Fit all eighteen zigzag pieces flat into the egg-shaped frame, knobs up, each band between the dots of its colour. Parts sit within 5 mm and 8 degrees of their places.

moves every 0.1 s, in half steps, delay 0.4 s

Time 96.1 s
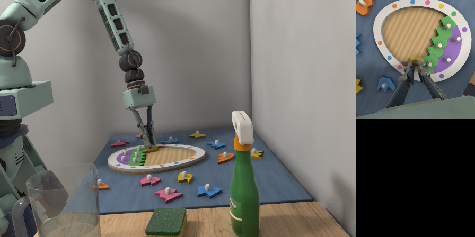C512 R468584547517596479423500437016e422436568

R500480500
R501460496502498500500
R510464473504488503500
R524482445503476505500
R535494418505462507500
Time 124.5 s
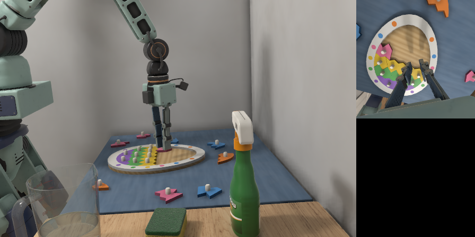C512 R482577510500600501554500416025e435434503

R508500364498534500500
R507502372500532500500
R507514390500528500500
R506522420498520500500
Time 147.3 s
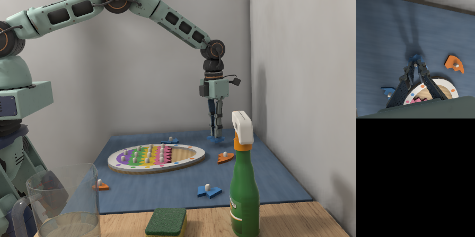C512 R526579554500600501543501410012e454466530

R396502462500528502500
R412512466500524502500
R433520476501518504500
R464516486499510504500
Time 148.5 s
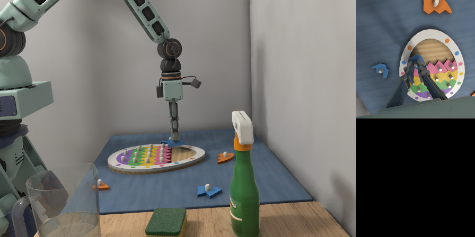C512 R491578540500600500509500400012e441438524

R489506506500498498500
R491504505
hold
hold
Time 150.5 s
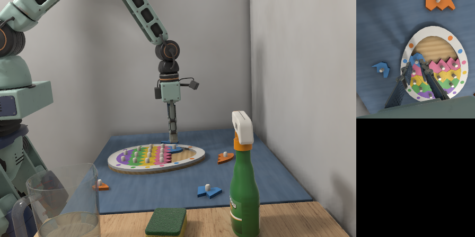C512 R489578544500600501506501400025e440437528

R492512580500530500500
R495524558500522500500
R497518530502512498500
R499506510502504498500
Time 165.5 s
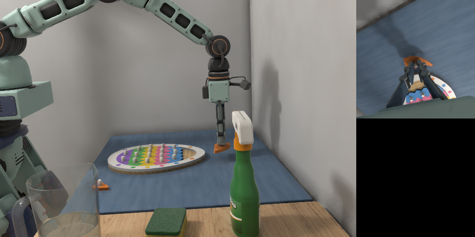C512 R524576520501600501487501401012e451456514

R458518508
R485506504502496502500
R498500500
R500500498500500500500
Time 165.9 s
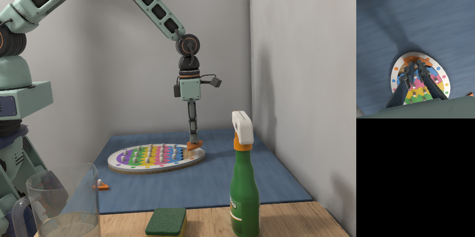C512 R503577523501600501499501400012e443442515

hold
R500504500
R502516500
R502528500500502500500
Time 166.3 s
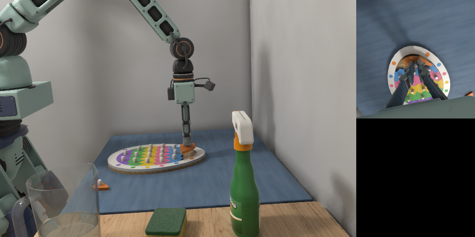C512 R501577523500600501501501400012e443442514

R500528500
R500522500
R500514498
R501508494
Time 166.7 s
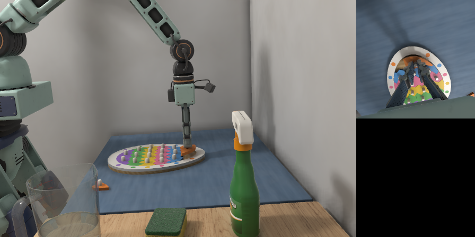C512 R501581523500600501500501400012e444444515

hold
hold
R500500498500500500513
hold
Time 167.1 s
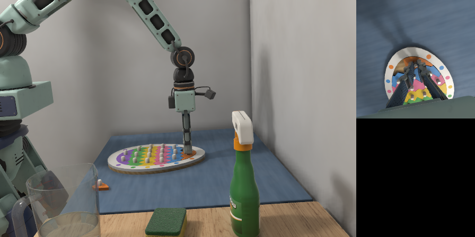C512 R501584523500600501499501400012e446446515

hold
R500500500
hold
hold
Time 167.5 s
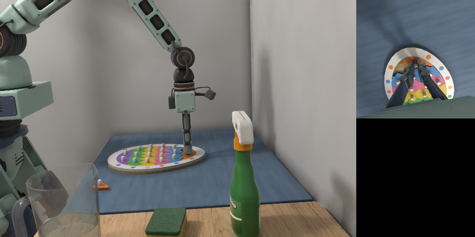C512 R501584522500600501499501400018e446446514

R500480500e493488495
R496464497500502500500e485476492
R478464483500504500500
R456478467500506500500
R433490449500506500500
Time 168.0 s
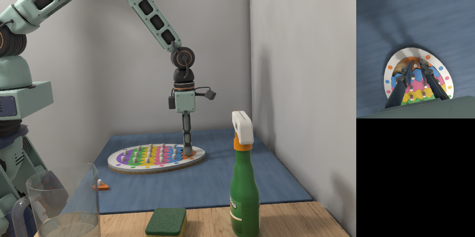C512 R501584522500600501499501400025e445445514

R415498437500508500500
R407500431500510502500
R407500431500512502500
R407500431500510502500
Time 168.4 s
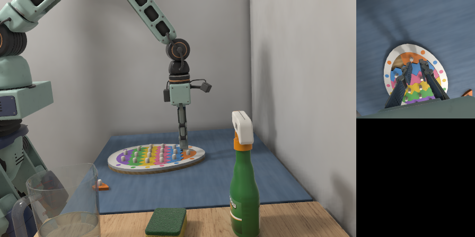C512 R495577517501600501496501400025e439437510

R407500431500510502500
R409500432500510500500
R407500431500510500500
R407500431500510502500
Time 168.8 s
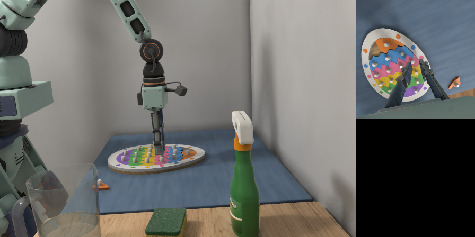C512 R475577502501600501488501401025e431430502

R411502434500510502500
R427512447500510502500
R443522459
R471518479500502502500
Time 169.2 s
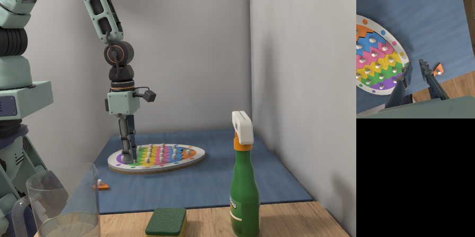C512 R455577486501600501481501402025e421425492

hold
R500500500
hold
R500502500
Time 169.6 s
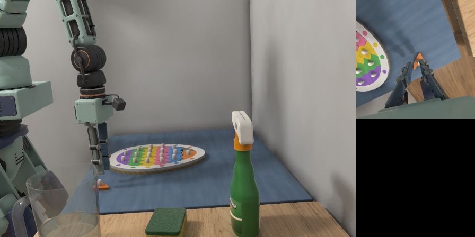C512 R441580476501600501476501403025e418426484

R500512500
R502524500
R502526500
R500522500
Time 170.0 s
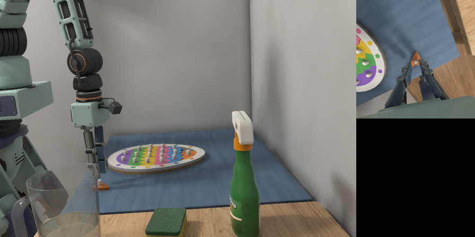C512 R440581475500600501476501403025e418426484

R498514500
R500506500498500500475
hold
R500500500
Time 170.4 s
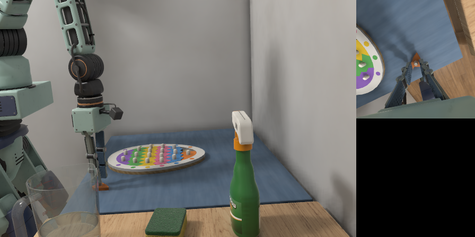C512 R440585475500600501476501403025e422430483

hold
hold
hold
R500496500
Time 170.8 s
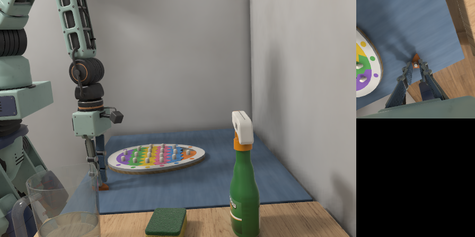C512 R440587475500600500476500403016e423431483

R500472500
R503446505
R521442521
R544456543502502500500
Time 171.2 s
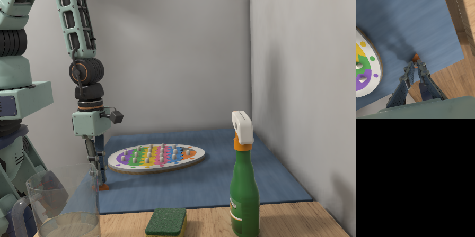C512 R440586475500600500476500403012e423431483

R569476565
R585492582500500500500
R590500588
R592502589
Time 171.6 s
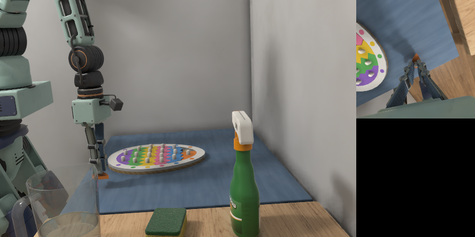C512 R443576478500600500475500403012e417423490

R592502589
R592500589e538524544
R591500591
R590500588
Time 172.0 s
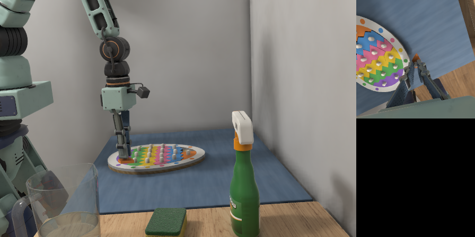C512 R461574497500600500475500403012e426425504

R592500589
R588502586
R572512572
R555520553
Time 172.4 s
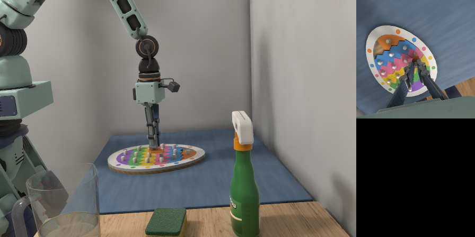C512 R481574516499600500475500403012e435431515

R530516527
R509506507
hold
hold
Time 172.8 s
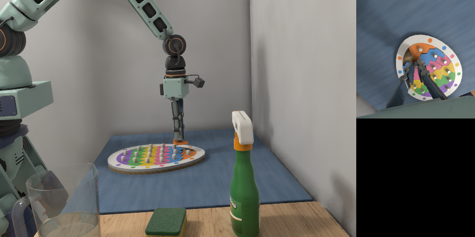C512 R497576534499600500475500403012e443441524

hold
hold
R500514500
R502528500500498500500
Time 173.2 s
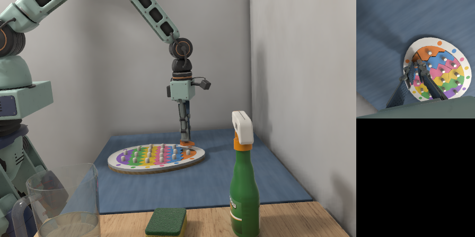C512 R500578536500600501475501403012e443442525

R502530498
R500524498
R500514500
R502508502
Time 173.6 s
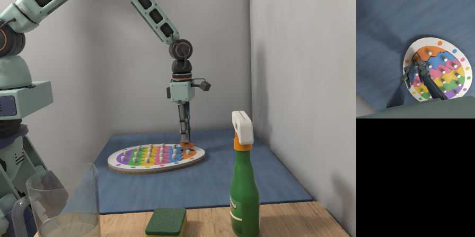C512 R500580536500600501475501403012e444444525

hold
hold
hold
R500500500500500500513
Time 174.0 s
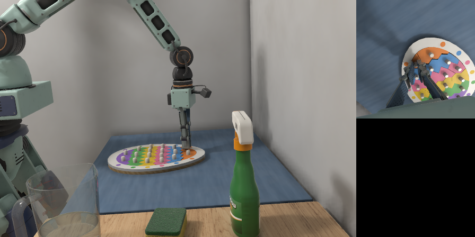C512 R500584536500600501476501403012e446446525

hold
hold
hold
hold
hold
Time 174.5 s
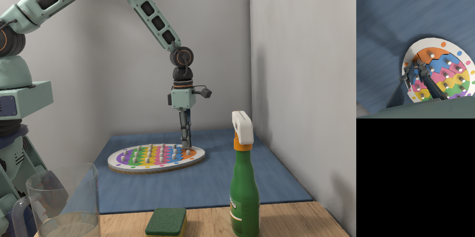C512 R500584536500600501476501403019e446446525

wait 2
R500478500
R500456500500500500540
R492446499500500500540
R482442497500500500540
R472426498500500500534
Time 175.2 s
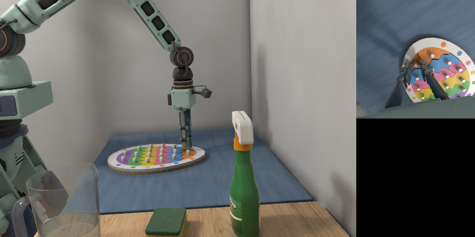C512 R500583536500600501476501403025e445445525

R466406497
R464400497
R464402497
R470418499
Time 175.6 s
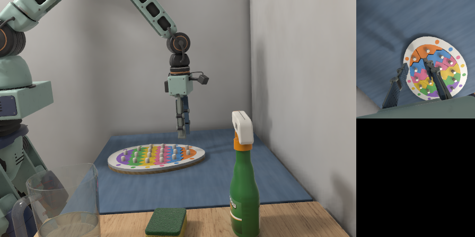C512 R497569536501600501476501403063e438434524

R478438499
R488470498
R496492499
hold
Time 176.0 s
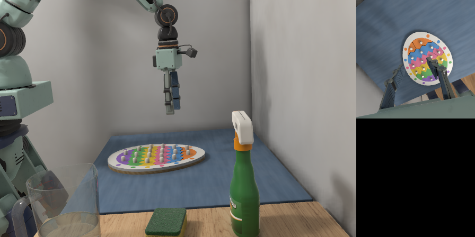C512 R489548535501600501476501403070e424421523

hold
hold
hold
hold
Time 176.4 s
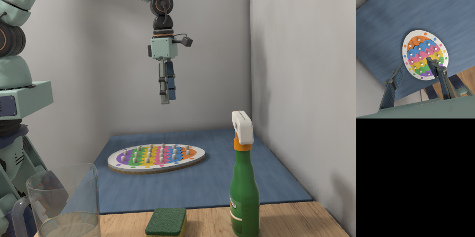C512 R488544535500600501476501403070e421419523

hold
hold
hold
hold
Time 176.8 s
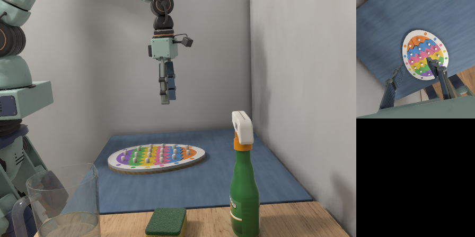C512 R488544535500600500476501403070e421419523

hold
hold
hold
hold
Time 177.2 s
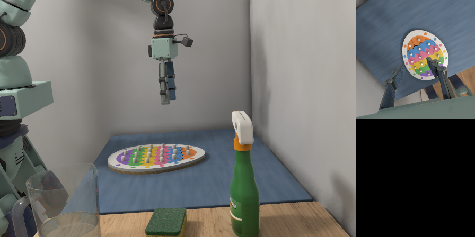C512 R488544535500600500476501403070e421419523

done
